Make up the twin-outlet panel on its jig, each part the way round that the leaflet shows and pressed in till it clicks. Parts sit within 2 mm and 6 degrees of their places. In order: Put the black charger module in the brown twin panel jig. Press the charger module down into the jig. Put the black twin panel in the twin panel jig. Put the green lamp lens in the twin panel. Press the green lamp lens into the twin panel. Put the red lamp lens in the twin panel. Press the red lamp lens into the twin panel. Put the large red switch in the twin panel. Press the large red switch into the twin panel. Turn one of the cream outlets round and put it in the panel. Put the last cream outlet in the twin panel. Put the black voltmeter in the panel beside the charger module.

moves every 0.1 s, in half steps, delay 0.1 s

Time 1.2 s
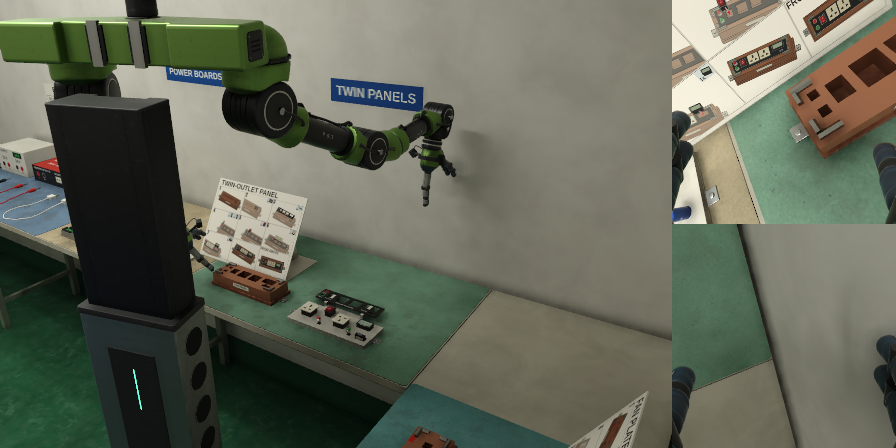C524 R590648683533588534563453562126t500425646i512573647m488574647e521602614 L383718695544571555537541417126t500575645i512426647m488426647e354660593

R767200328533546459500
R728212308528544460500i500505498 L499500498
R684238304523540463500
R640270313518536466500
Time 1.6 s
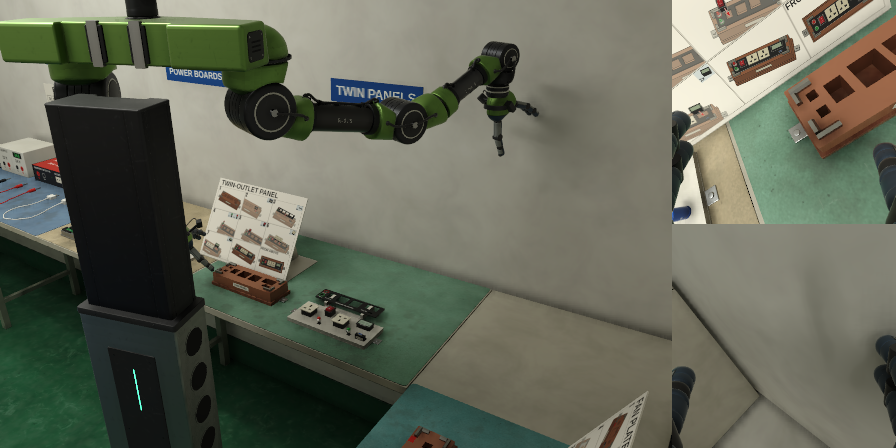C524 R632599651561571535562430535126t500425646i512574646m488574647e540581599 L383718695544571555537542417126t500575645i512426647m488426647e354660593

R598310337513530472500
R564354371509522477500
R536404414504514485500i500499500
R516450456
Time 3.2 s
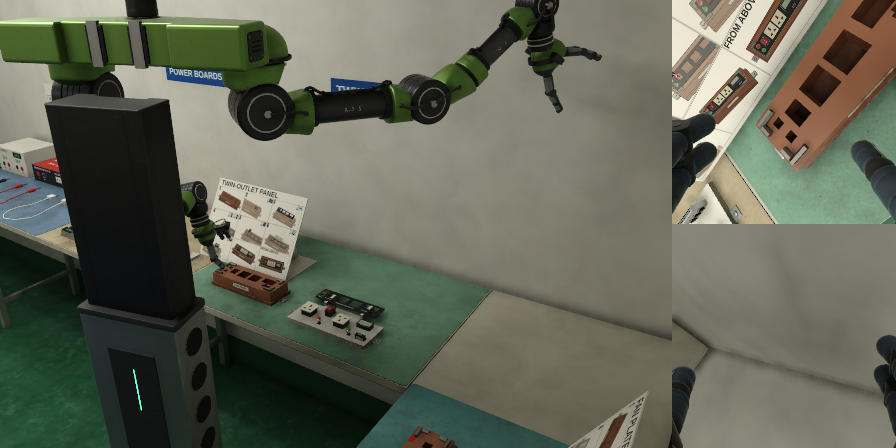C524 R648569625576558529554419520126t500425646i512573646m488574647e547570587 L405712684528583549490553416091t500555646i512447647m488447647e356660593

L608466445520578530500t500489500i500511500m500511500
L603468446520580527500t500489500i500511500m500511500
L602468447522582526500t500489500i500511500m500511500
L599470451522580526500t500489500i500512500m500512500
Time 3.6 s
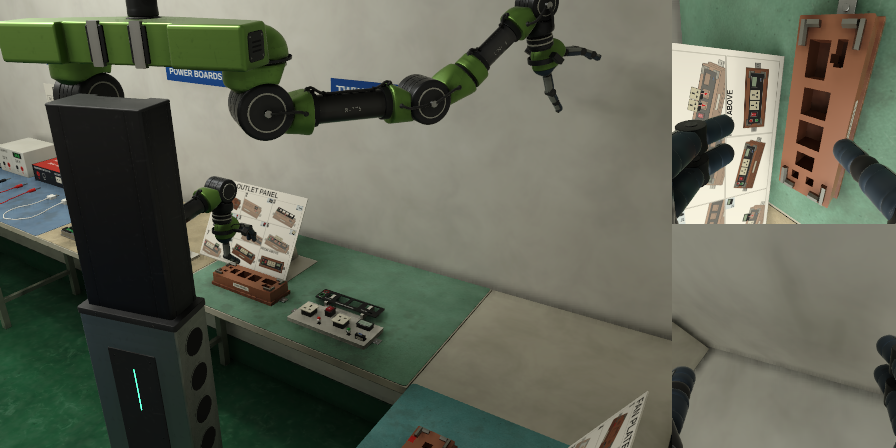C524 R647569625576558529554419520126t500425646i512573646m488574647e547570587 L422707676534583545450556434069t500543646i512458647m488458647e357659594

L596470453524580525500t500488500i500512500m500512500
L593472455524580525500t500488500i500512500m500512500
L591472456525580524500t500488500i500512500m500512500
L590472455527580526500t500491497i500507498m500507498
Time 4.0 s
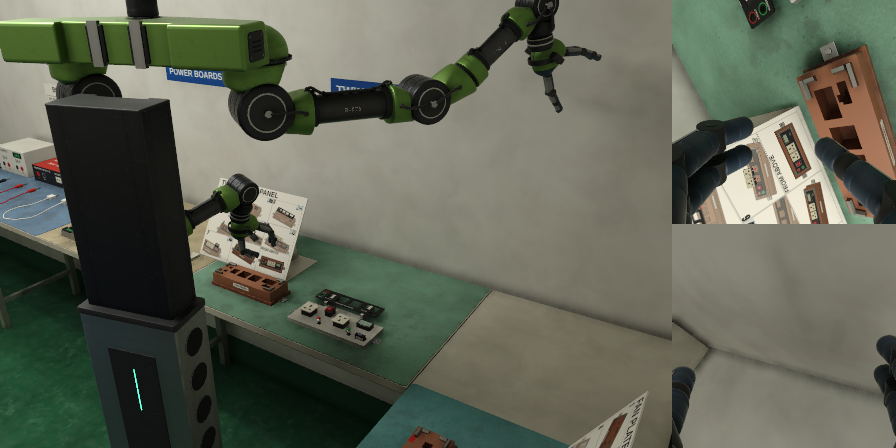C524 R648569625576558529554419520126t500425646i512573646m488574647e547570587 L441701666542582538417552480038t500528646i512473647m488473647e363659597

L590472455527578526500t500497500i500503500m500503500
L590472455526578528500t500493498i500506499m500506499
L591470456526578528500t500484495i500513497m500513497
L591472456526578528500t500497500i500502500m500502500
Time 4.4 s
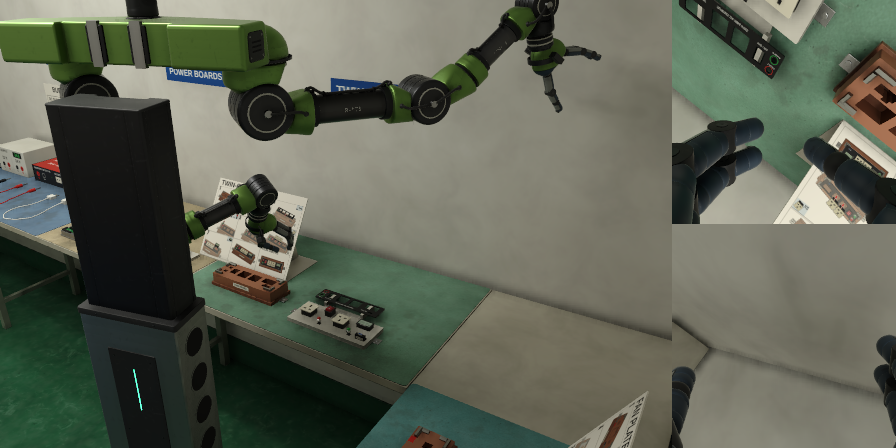C524 R647569625576558529554419520126t500425646i512573646m488574647e547570587 L457697658545584531412537529020t500518644i512481646m488481646e371658598

L591470456527580526500t500505502i500497501m500497501
L592470454529580522500i500494502m500494502
L593470453530580521500
L597468450533580517500
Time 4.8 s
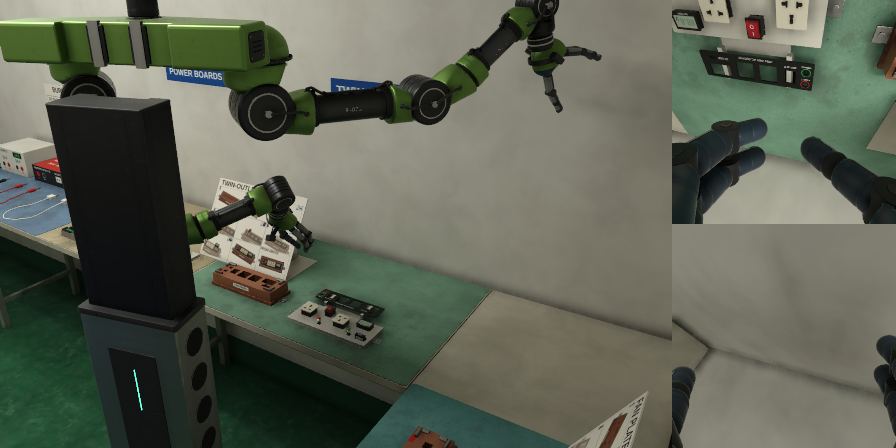C524 R648569625576558529554419520126t500425646i512573646m488574647e547570587 L473692651545586523432516571026t500522645i512479647m488479647e378656598

L600468448533580514500
L606466446530578513500
L609468447527576518500
L605468452514570532500
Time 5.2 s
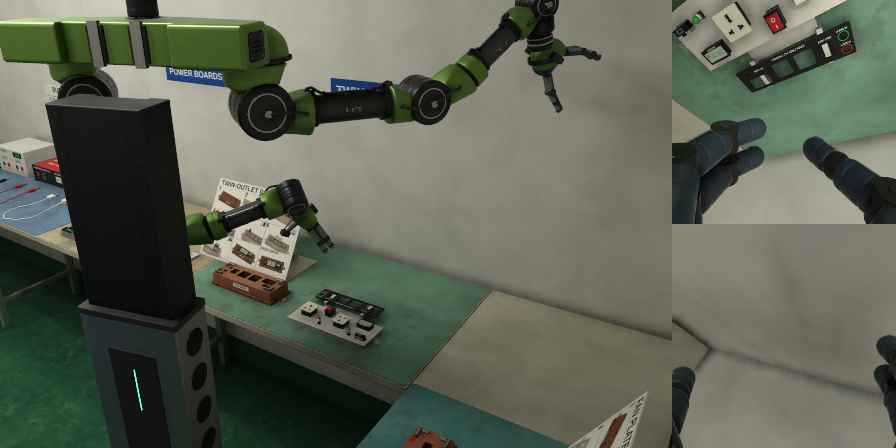C524 R647569625576558529554419520126t500425646i512573646m488574647e547570587 L491687641546587518471496596027t500523645i512479647m488479647e386654596

L600470455500564548500
L593468460488556561500
L590470462481550565500
L582472465481542558500
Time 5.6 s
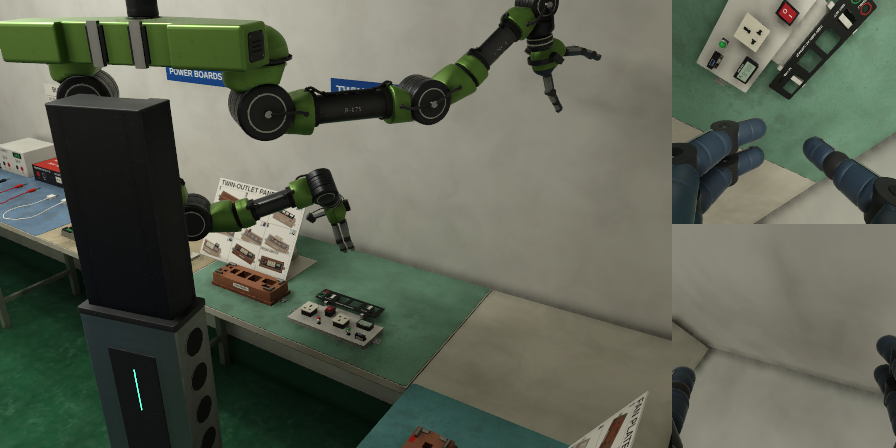C524 R647569625576558529554419520126t500425646i512573646m488574647e547570587 L508683633520598503508496600027t500523645i512479647m488479647e410641599

L567476467484534544500
L541492478489522527500
L516508487
hold
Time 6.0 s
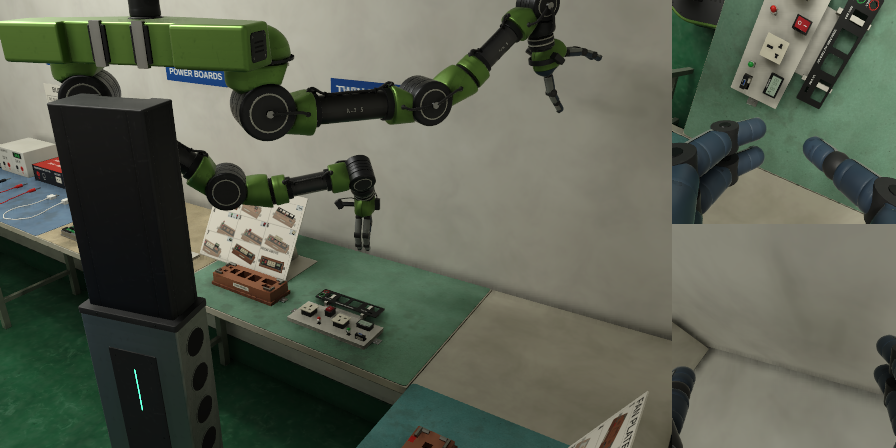C524 R648569625576558529554419520126t500425646i512573646m488574647e547570587 L516681629499600494523506597027t500523645i512479647m488479647e426626601

L494508499
hold
L497500499
hold
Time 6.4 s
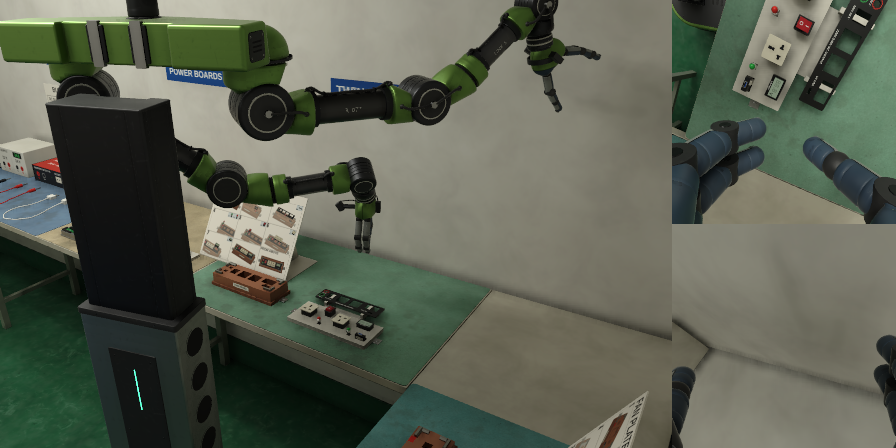C524 R647569625576558529554419520126t500425646i512573646m488574647e547570587 L516682629499600494524506597027t500523645i512479647m488479647e427624601

hold
hold
hold
L491496497
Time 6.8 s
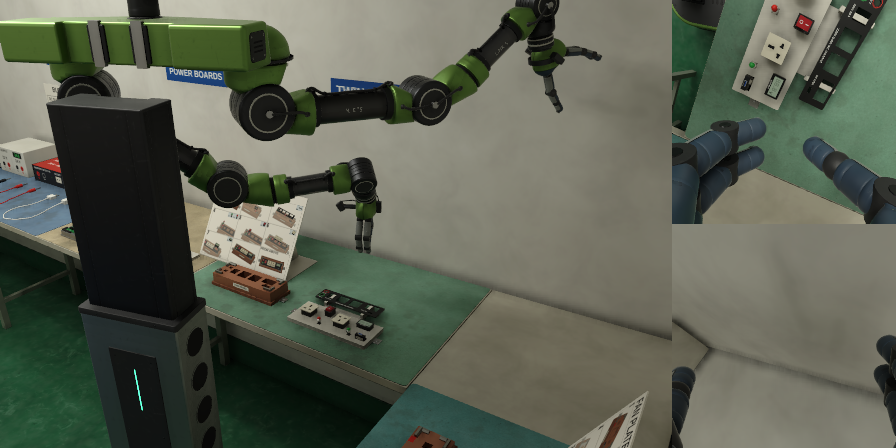C524 R648569625576558529554419520126t500425646i512573646m488574647e547570587 L517682629499600494524506597027t500523645i512479647m488479647e427624601

hold
L493496497
hold
hold
R496498498 L496500498
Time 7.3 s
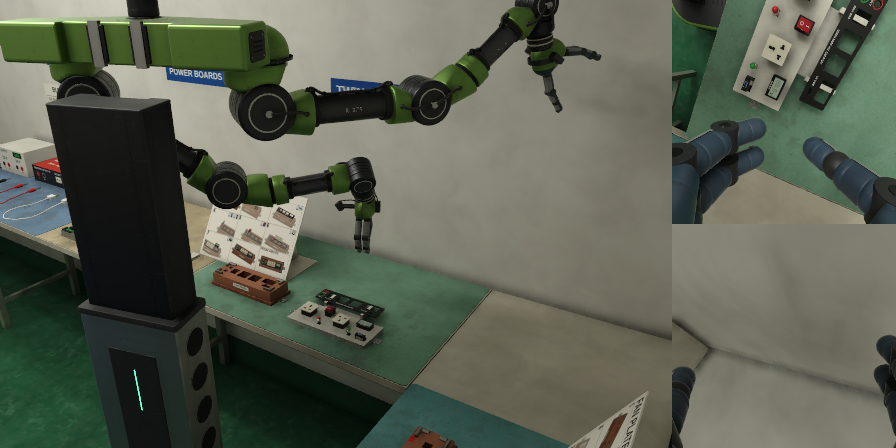C524 R648569625576558529554419520126t500425646i512573646m488574647e547570587 L516682629499600494524506597027t500523645i512479647m488479647e426625601

R496506498e502500499 L496506498e507500500
R493518497e502512499 L496518498e506514501
R493534497e502528499 L496534498e507528500
R494546499e500542500 L496548498e506538501
R496558498e500552500 L497558499e506540501
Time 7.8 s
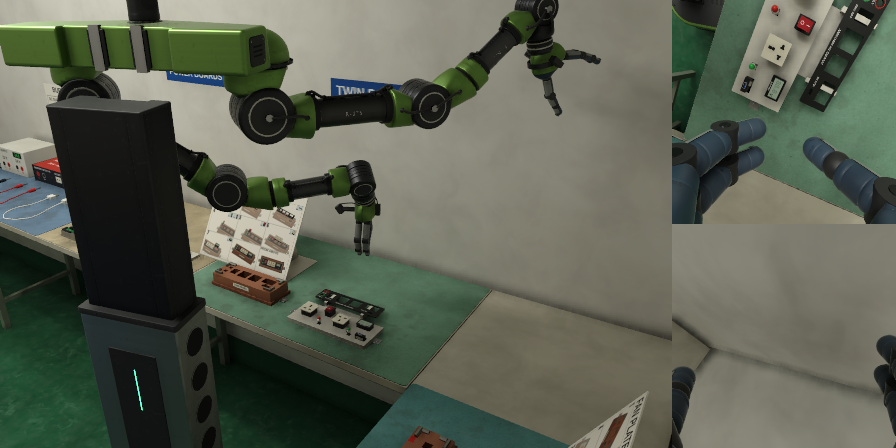C524 R647573625576558529555419520126t500425646i512573646m488574647e547575587 L516686629499600494524506597027t500523645i512479647m488479647e426630601

R496558498e500552500 L497558499e506542501
R496554498e502548499 L497552499e506542501
R495544496e502542499 L496546498e506544501
R493544497e502542499 L494546499e506544501
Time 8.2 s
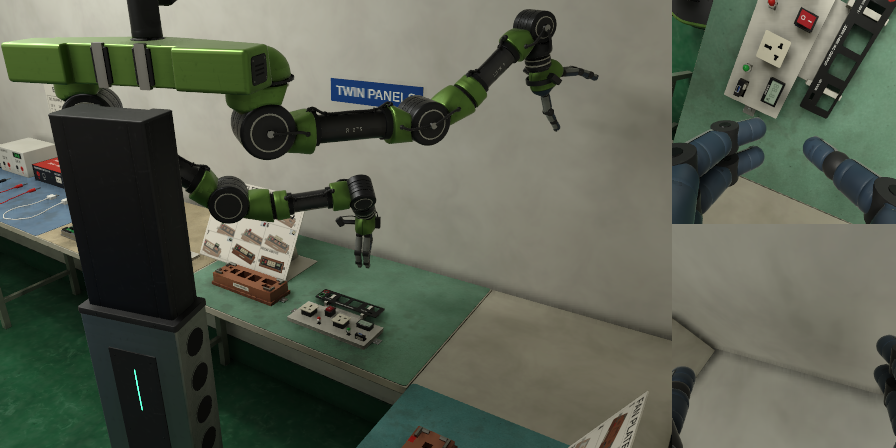C524 R648583625576558529555419520126t500425646i512573646m488574647e547585587 L516696629499600494524506597027t500523645i512479647m488479647e426638601

R493546497e502544499 L494548499e506542501
R494548499e500542500 L496548498e506540501
R496546498e502540499 L497546499e507540500
R496542498e502538499 L497544499e507542500
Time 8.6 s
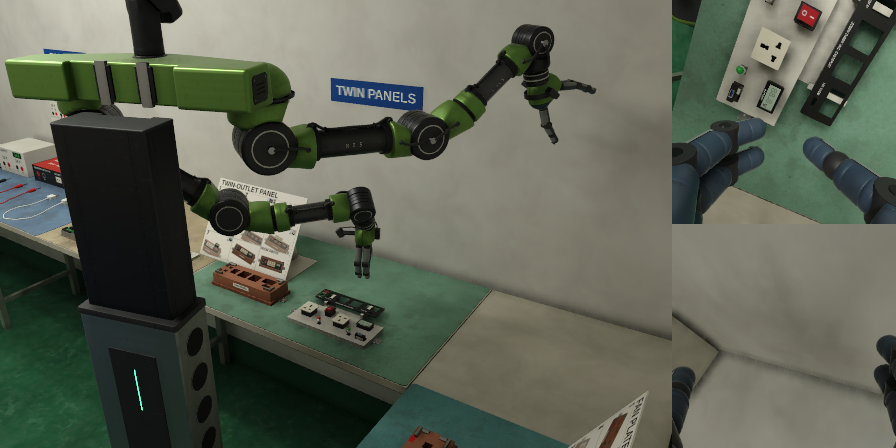C524 R647592625576558529555419520126t500425646i512573646m488574647e547593587 L516705629499600494524506597027t500523645i512479647m488479647e426647601

R496544498e502540499 L496544498e506544501
R495546496e502542499 L496546498e506544501
R493546497e502544499 L496548498e506544501
R493548497e502544499 L496548498e506544501
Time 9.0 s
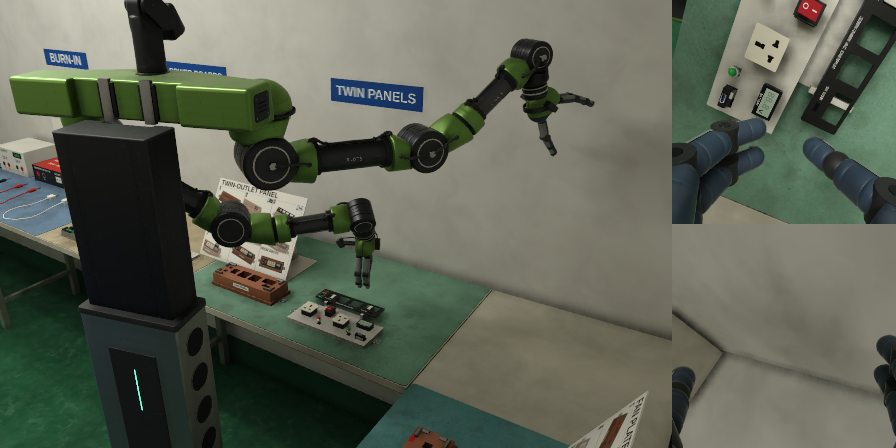C524 R648600625576558529555419520126t500425646i512573646m488574647e547602587 L516713629499600494524506597027t500523645i512479647m488479647e426655601

R494548499e500544500 L497548499e506542501
R496548498e500542500 L497546499e506542501
R496544498e502540499 L497546499e506542501
R496538498e502534499 L496538498e506544501
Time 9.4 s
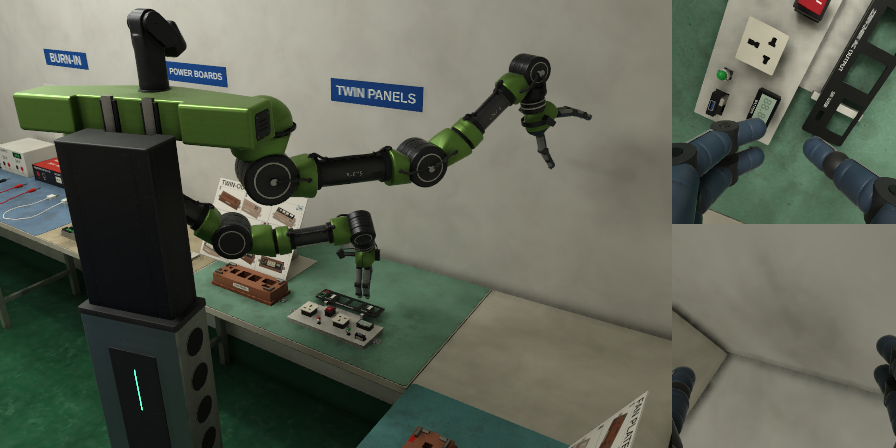C524 R647609625576558529555419520126t500425646i512573646m488574647e547610587 L516721629499600494524506597027t500523645i512479647m488479647e426664601

R496526498e502524499 L496528498e506536501
Le506520501
hold
hold
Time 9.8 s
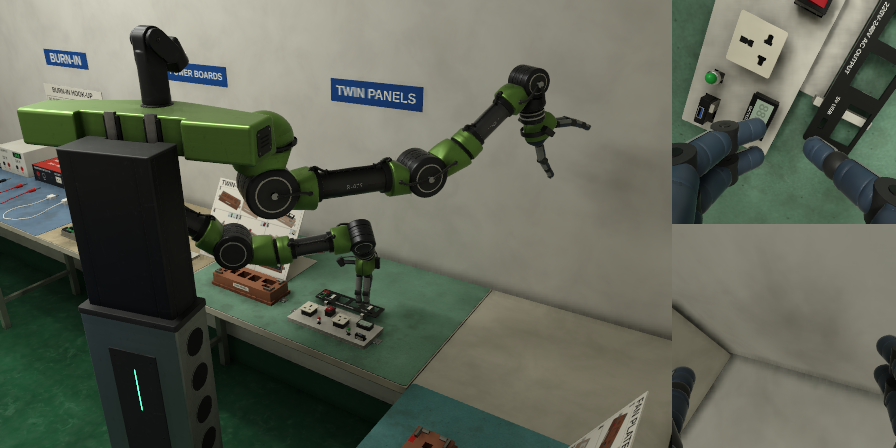C524 R648613625576558529555419520126t500425646i512573646m488574647e547614587 L516726629499600494524506597027t500523645i512479647m488479647e426669601

hold
hold
hold
B501503496
B504510485
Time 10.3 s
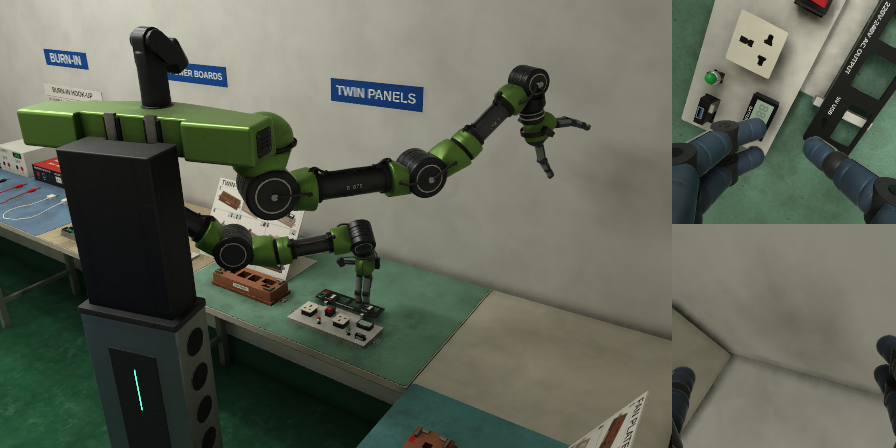C524 R648613624576558528555419520126t500425646i512573646m488574647e546614587 L516726628499600494524506597027t500523645i512479647m488479647e426669601

B509520469
B514529454
B518536443
B520542435
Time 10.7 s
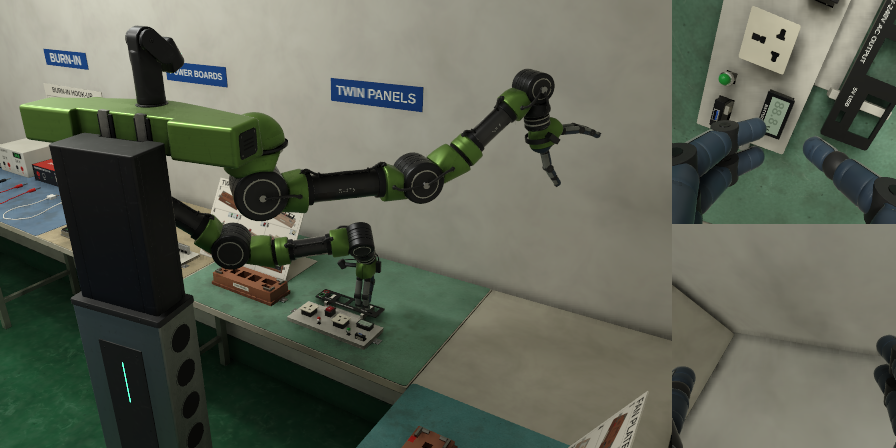C524 R646613602579558519557419513126t500425646i512573646m488574647e541614577 L516726622498600494536506593027t500523645i512479647m488479647e423669607

B522545429
B523546427
B523545429
B521541434
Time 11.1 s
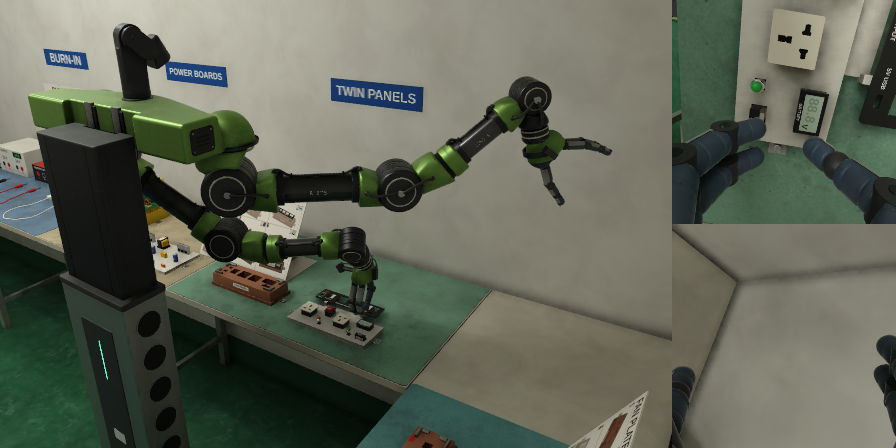C524 R636613565581558502558419501126t500425646i512573646m488574647e528614563 L513726612497600495555506583027t500523645i512479647m488479647e420669616

B518535443
B514528455
B509520469
B504510484
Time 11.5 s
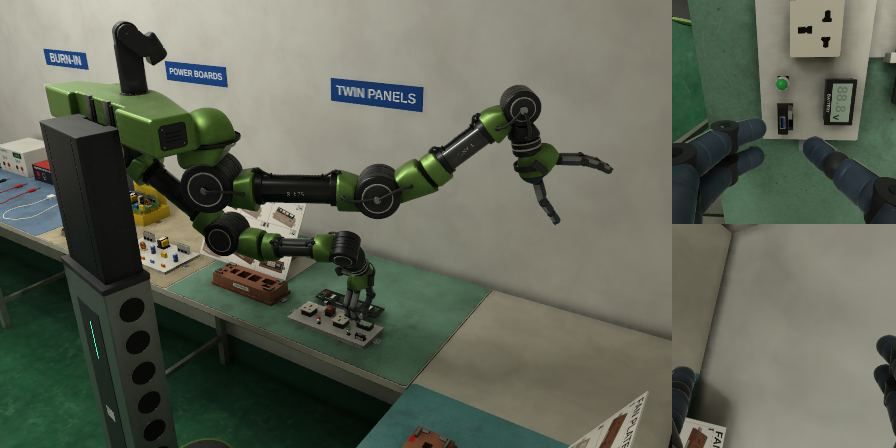C524 R626613543581558490558419493126t500425646i512573646m488574647e519614555 L511726607496600495566506575027t500523645i512479647m488479647e419669623

hold
hold
hold
hold
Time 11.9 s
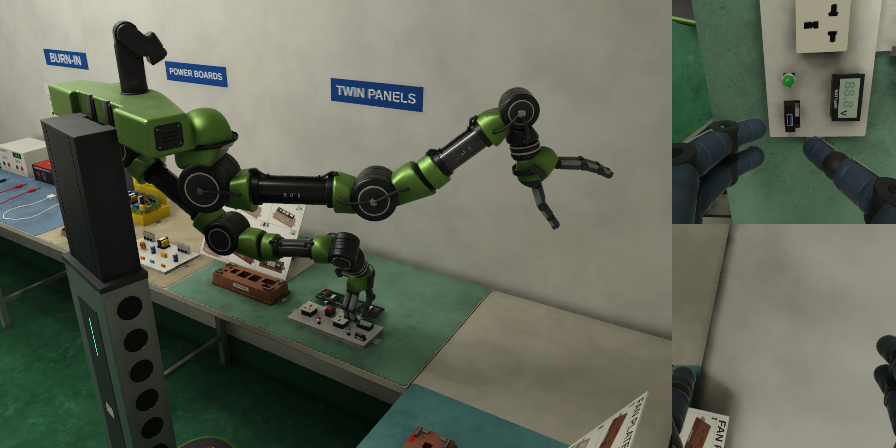C524 R626614540581558490558419492126t500425646i512573646m488574647e518614554 L511726605496600495566506574027t500523645i512479647m488479647e419669623

R492494507 L494498506500500500500
hold
hold
hold
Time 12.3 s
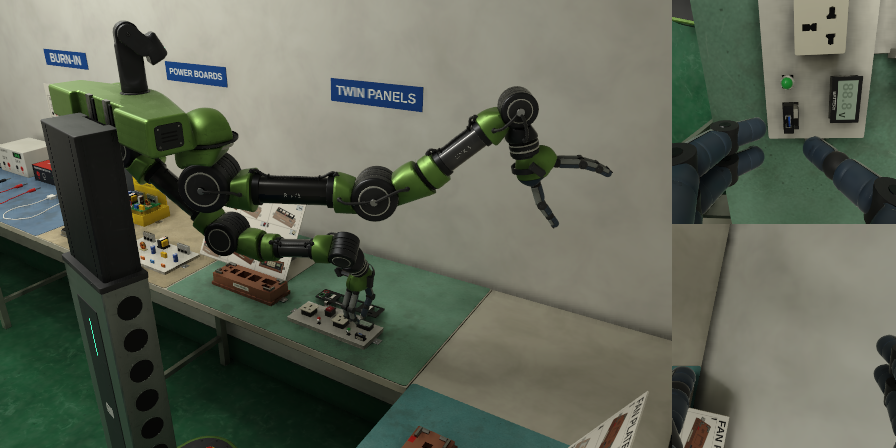C524 R625613541581558490558419493126t500425646i512573646m488574647e518614555 L511726606496600495566506574027t500523645i512479647m488479647e419669623

hold
hold
hold
hold
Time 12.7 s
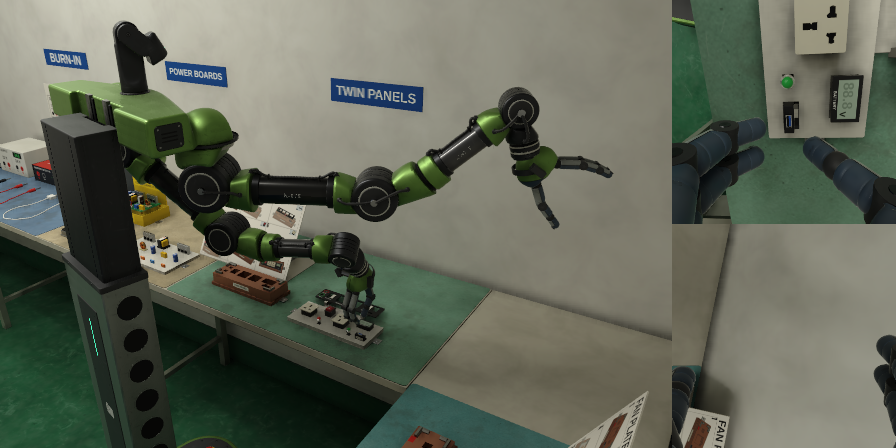C524 R625613541581558490558419493126t500425646i512573646m488574647e518614554 L511726606496600495566506574027t500523645i512479647m488479647e419669623

L504532497
L510564494
L507578495
L502566496
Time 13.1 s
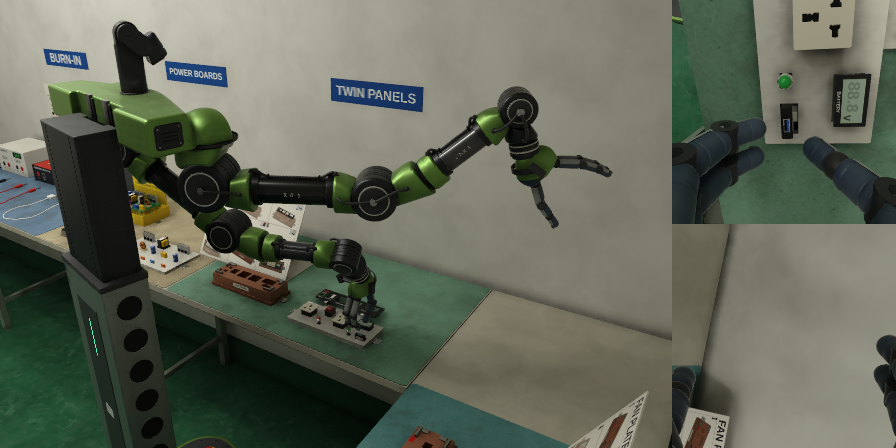C524 R625613541581558490558419493126t500425646i512573646m488574647e518614555 L512733605495600496566506575027t500523645i512479647m488479647e420667623

L498546499
L496528500
L495512502
hold
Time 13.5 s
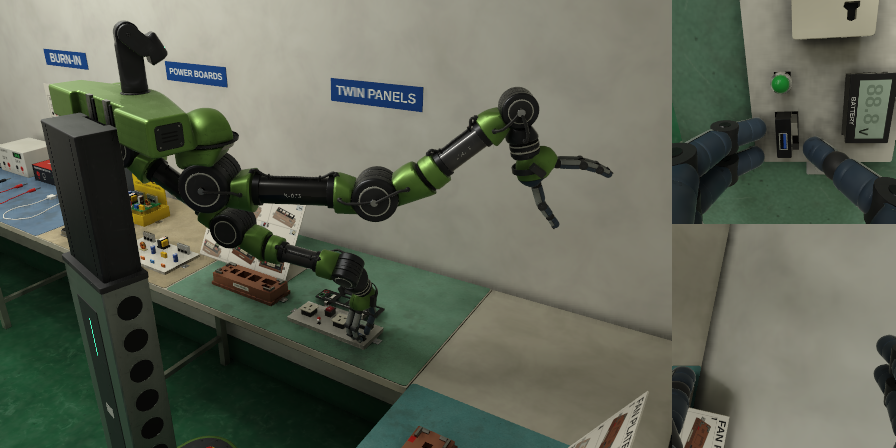C524 R625613541581558490558419493126t500425646i512573646m488574647e518614555 L513741605495600495566506574027t500523645i512479647m488479647e424662622

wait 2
Lt500496500i500504500m500504500
Lt500495500i500505500m500505500
Lt500495500i500505500m500505500
Lt500495500i500505500m500505500
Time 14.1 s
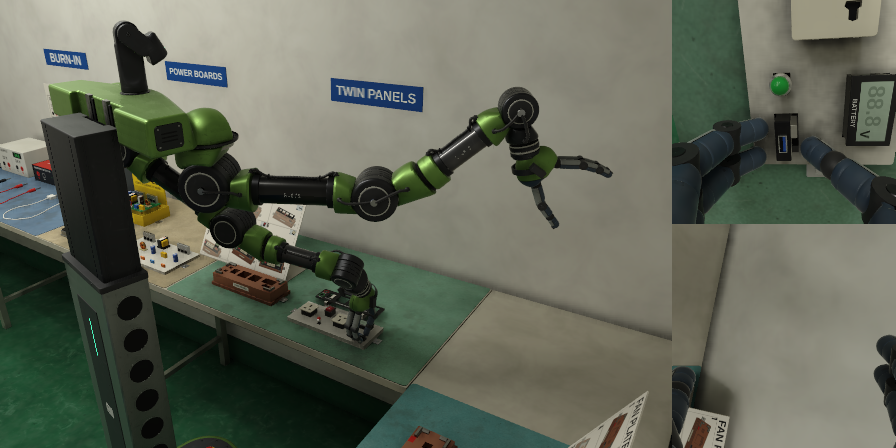C524 R625613541581558490558419493126t500425646i512573646m488574647e518614554 L513742605496600495566506574020t500519645i512482647m488482647e423662622

Lt500495500i500505500m500505500
Lt500495500i500505500m500505500
Lt500495500i500505500m500505500
Lt500500499i500501500m500505500
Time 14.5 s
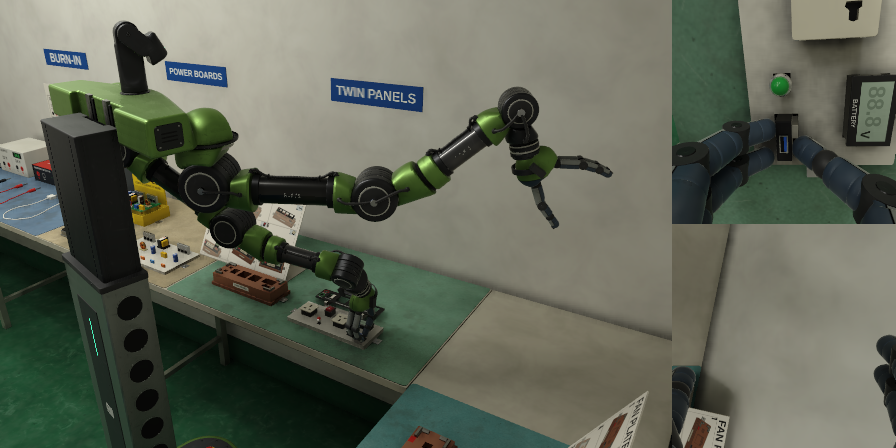C524 R625613541581558490558419493126t500425646i512573646m488574647e518614554 L513742605496600495566506574010t500514646i512486647m488487647e423662622

Lt500501500m500506500
Lt500494498i500505498m500503498
Lt500488496i500509497m500504497
Lt500486495i500510496m500505497
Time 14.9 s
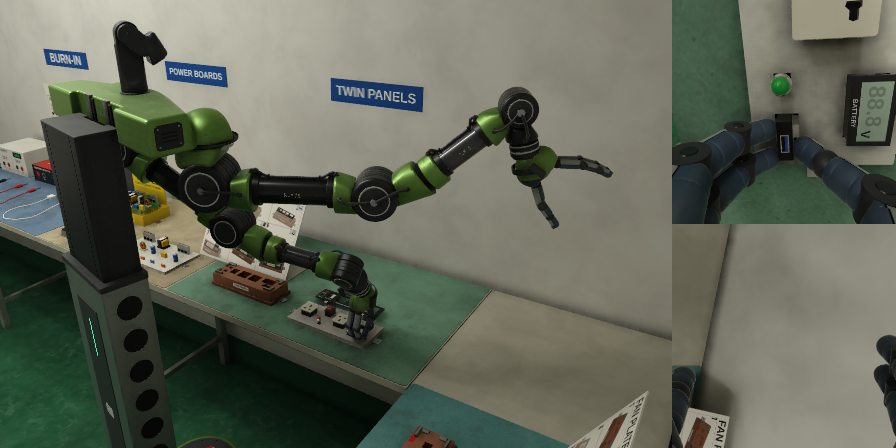C524 R625613541581558490558419493126t500425646i512573646m488574647e518614554 L513742605496600495566506574008t500514646i512487647m488490647e423662622

L496496500t500490496i500508497
L496484500i500509497
L496466500501500498500t500492497
L494436503500500496500
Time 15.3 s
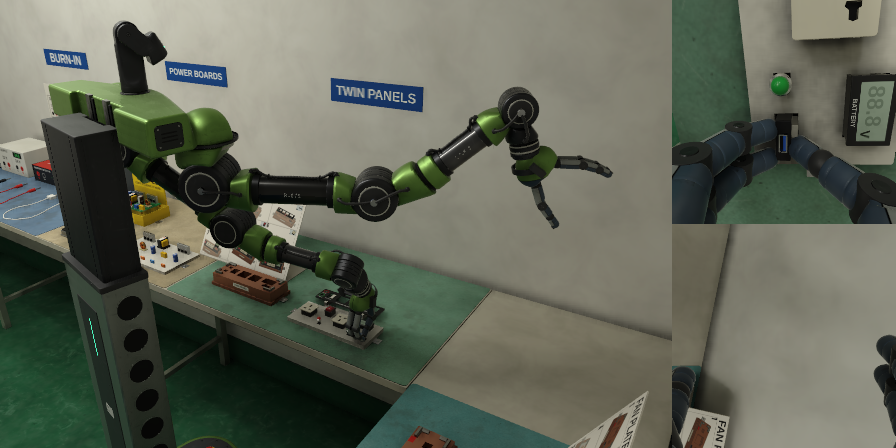C524 R625613541581558490558419493126t500425646i512573646m488574647e518614555 L513741605496600495566506575007t500512645i512487647m488489646e423663622

L490414506499500490500
L475408516497500480500t500491496m500507497
L458416527496500473500t500490496i500510496m500508497
L441432541498500467500t500488494i500512495m500510496
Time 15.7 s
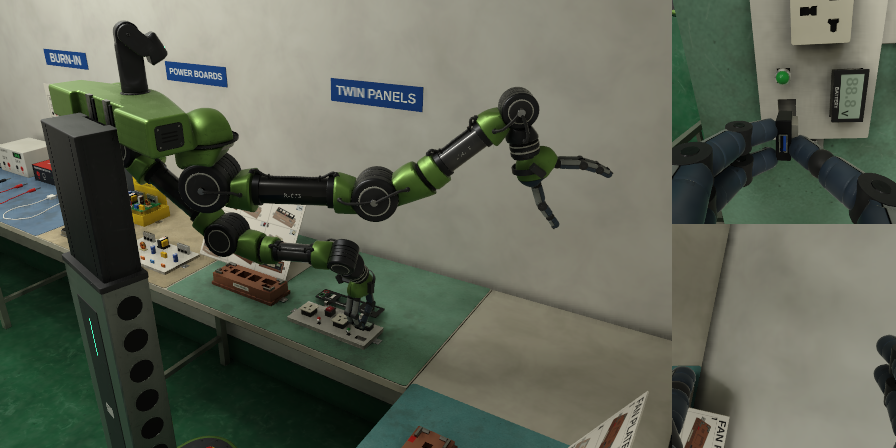C524 R625613541581558490558419493126t500425646i512573646m488574647e518614554 L511727606503600494567502574007t500512645i512487647m488489646e413676625

L427448551499500461500
L416466562499500456500t500488495
L407482566498500453500
L402492572500498454500
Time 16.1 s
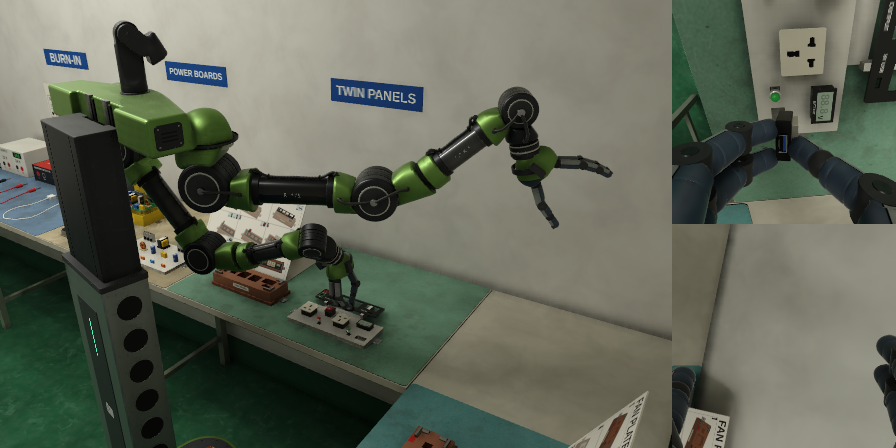C524 R625613541581558490558419493126t500425646i512573646m488574647e518614554 L500719615527596492566488574006t500512645i512488647m488489646e391693634

L394498577502498458500
L390500581505498466500
L389500583509498480500
L391500584511498492500
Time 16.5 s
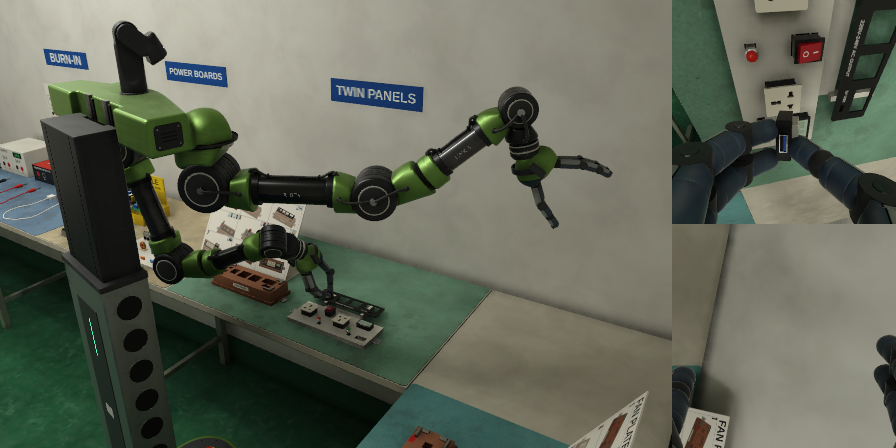C524 R625613541581558490558419493126t500425646i512573646m488574647e518614554 L486718627547588493561474575006t500512645i512488647m488490646e370701641

L392500582511498504500
L393500583513498514500
L393498583514498521500
L393498583514498528500
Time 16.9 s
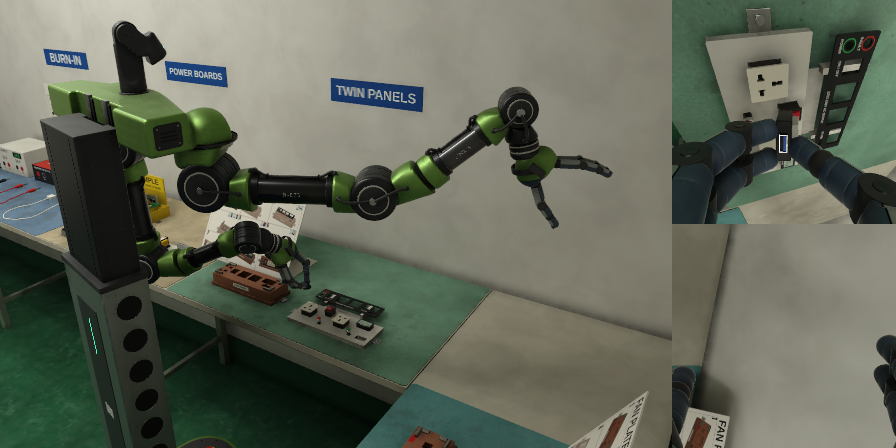C524 R625613541581558490558419493126t500425646i512573646m488574647e518614554 L465718644546589500560469573006t500512645i512488647m488490646e348704647

L393498583513498534500
L394504581510498535500
L394510581507498533500
L405522574504498527500
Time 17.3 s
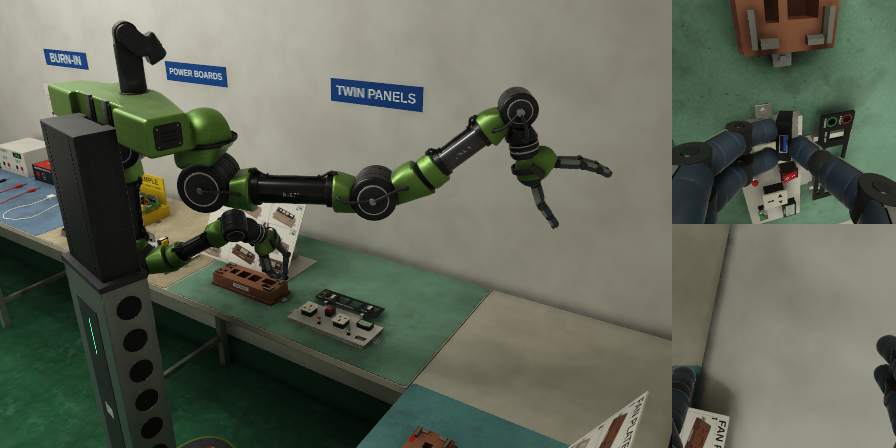C524 R625613541581558490558419493126t500425646i512573646m488574647e518614554 L447718658529595507565475572006t500512645i512488647m488490646e339703648

L426534557502500522500t500490496i500510496m500508497
L450542537t500489495i500511495m500509496
L474540518501500507500t500492497i500509496m500507497
L490530506i500509497
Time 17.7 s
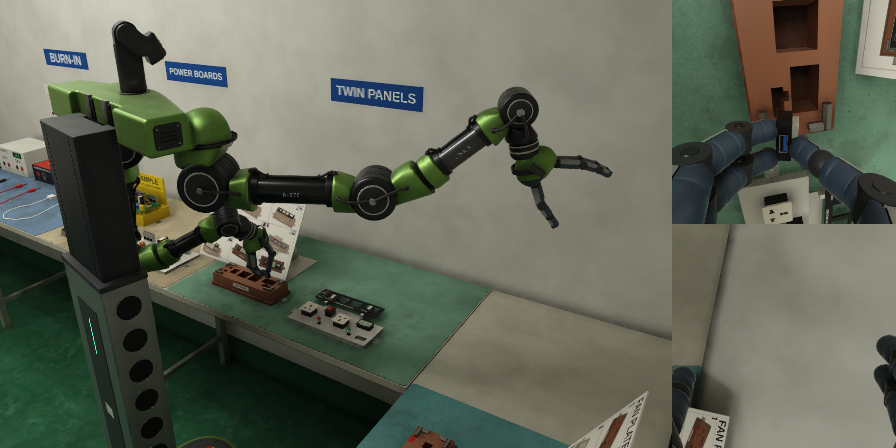C524 R625613541581558490558419493126t500425646i512573646m488574647e518614554 L436723668518598508567482572006t500512645i512488647m488489646e333702646

L497518501i500508497
hold
hold
hold
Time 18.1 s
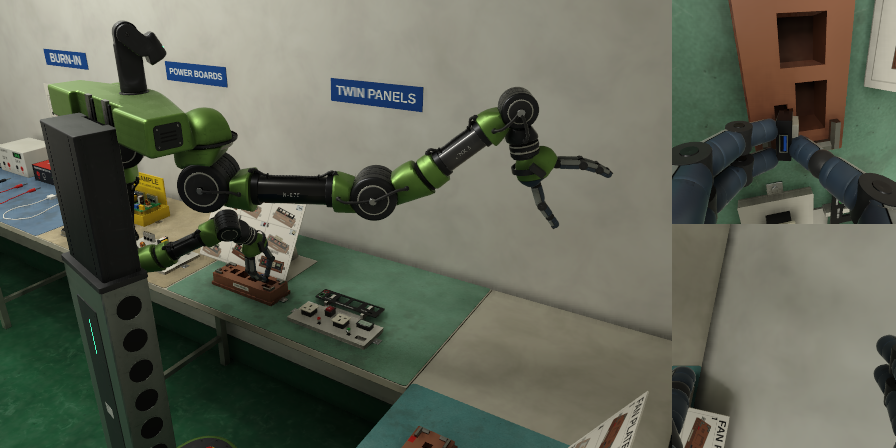C524 R625613541581558490558419493126t500425646i512573646m488574647e518614554 L435727669517598508567483572007t500512645i512488647m488490646e331702646

hold
hold
hold
L500500500
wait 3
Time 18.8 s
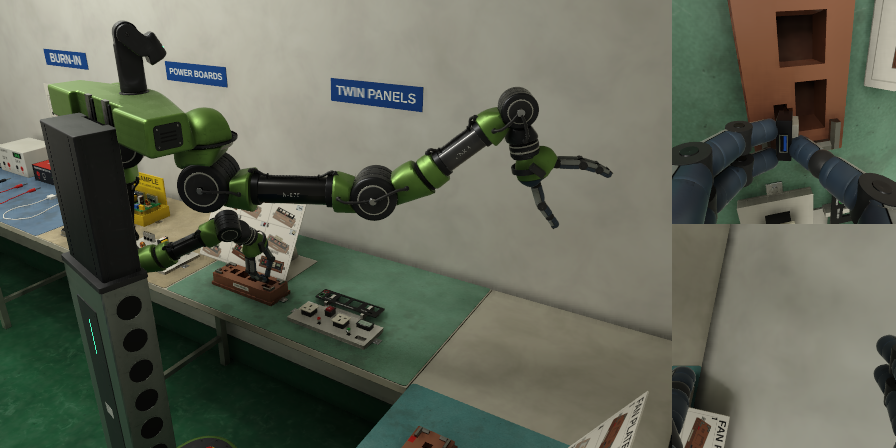C524 R625613541581558490558419493126t500425646i512573646m488574647e518614554 L436728668517598508567483572007t500512645i512488647m488490646e332702646

hold
L498502499501496498500
L499506497504492497500
L500510496504488497500
L500512496505488498500
L499514497
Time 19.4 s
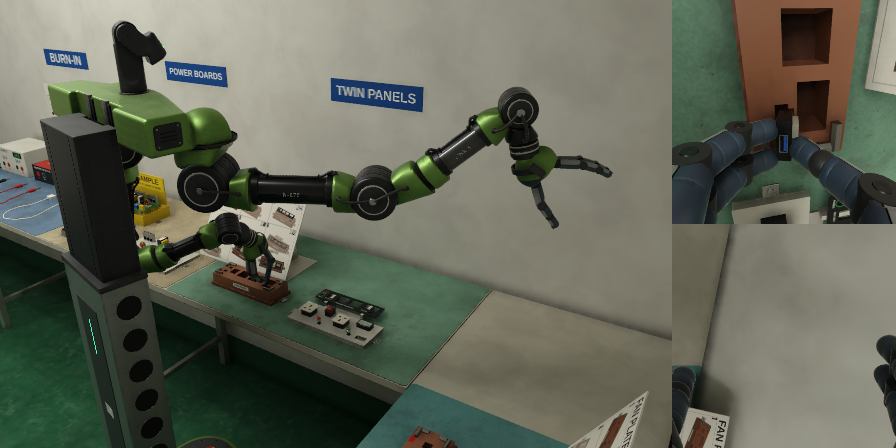C524 R625613541581558490558419493126t500425646i512573646m488574647e518614554 L436729668517598511563480575007t500512645i512488647m488490646e332702647

L498514499
L497512501
L497508501
L496506500497500501500
